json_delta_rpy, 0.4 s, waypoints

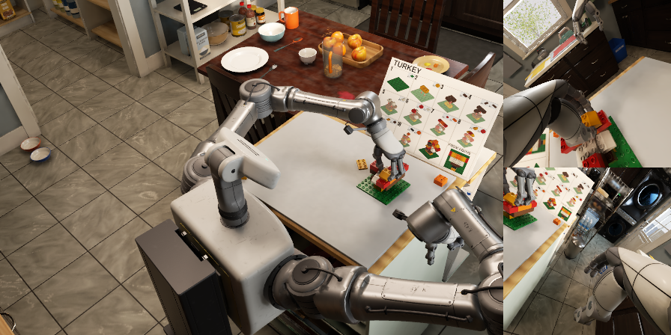R 503 -260 156, 0 0 -100, 100 0 0, 74, tips 11 6 134, 25 96 135, 7 96 135, -11 43 71. L 653 64 118, 0 0 -100, -5 100 0, 26, tips 15 -30 134, 26 -72 135, 8 -72 135, -11 -46 60. Base. Camera -313 -732 1291, 38 64 -67, 80 -59 -11

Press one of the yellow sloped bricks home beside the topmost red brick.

{"right": {"position": {"x": 0.0, "y": -0.2, "z": -0.1}, "rotation": {"roll": 0.0, "pitch": 0.0, "yaw": 0.1}, "thumb": {"thumb_x": 0.3, "thumb_y": -0.3, "thumb_z": 0.0}, "index": {"index_x": 0.5, "index_y": -0.2, "index_z": 0.0}, "middle": {"middle_x": 0.0, "middle_y": -0.7, "middle_z": 0.0}, "ring": {"ring_x": 0.0, "ring_y": 0.3, "ring_z": -0.2}}, "left": {"position": {"x": 3.0, "y": -0.6, "z": -2.2}, "rotation": {"roll": 0.7, "pitch": -0.2, "yaw": 0.9}, "grip": 0.11, "thumb": {"thumb_x": 1.0, "thumb_y": -28.0, "thumb_z": -10.0}, "index": {"index_x": -3.1, "index_y": 15.1, "index_z": -5.0}, "middle": {"middle_x": -1.1, "middle_y": 13.9, "middle_z": -5.2}, "ring": {"ring_x": 0.0, "ring_y": 0.5, "ring_z": -0.1}}, "base": {"forward": 0.0, "left": -0.1, "turn_left": 0.0}}
